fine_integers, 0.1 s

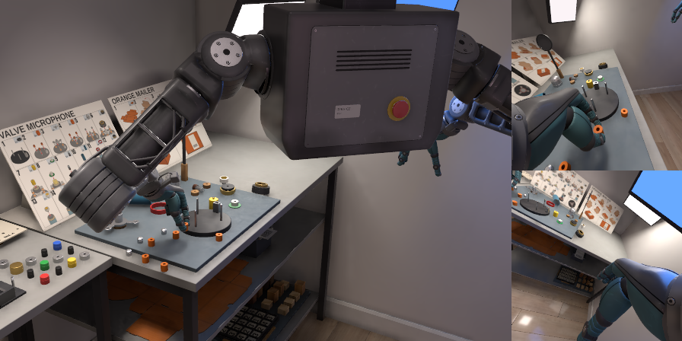R 330 -418 168, 0 0 -100, 86 50 1, 96, tips 15 -12 123, 21 106 124, 4 106 125, -13 107 122. L 314 275 75, -15 -31 -94, -90 43 0, 5, tips 15 -31 124, 17 -58 126, 6 -44 68, -10 -40 60. Base. Camera -975 498 738, 89 -28 -37, -29 -96 3
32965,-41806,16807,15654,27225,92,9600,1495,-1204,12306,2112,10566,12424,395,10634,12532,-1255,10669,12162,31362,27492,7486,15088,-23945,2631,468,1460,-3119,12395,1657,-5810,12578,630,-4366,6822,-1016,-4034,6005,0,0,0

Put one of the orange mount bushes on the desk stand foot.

32987,-41845,16826,15653,27219,84,9600,1492,-1200,12307,2112,10562,12425,393,10631,12533,-1256,10666,12164,34882,26009,10596,16750,-22948,2921,0,1611,-4271,12074,1801,-4684,12207,629,-4364,6564,-1016,-4131,5804,2,-2,0
